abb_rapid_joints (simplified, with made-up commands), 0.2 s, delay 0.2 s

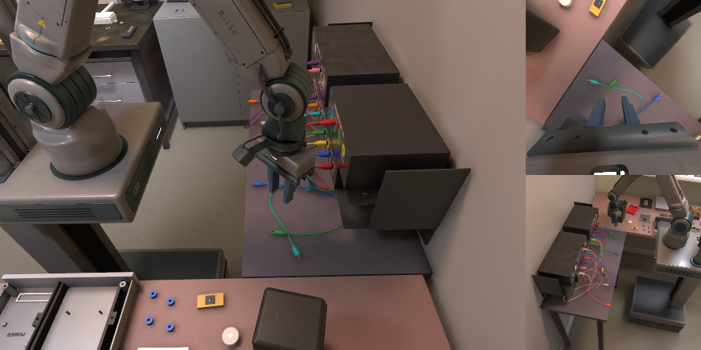R joints 11 30 -3 116 3 37 -61, 486 -107 952, -5 1 -100, -69 72 4, 29. Torso joints 580. Base. Camera 476 -540 1427, -4 71 -70, 100 1 -4
MoveAbsJ [11.3,29.7,-3.4,115.9,2.7,37.3,-60.5], v10, fine, tool0;
g_MoveTo 29.1;
Set_torso [580.0];
Set_base [0.0,0.0,0.0];

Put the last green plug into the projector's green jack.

MoveAbsJ [2.1,40.7,-14.3,113.7,15.2,33.6,-27.8], v300, fine, tool0;
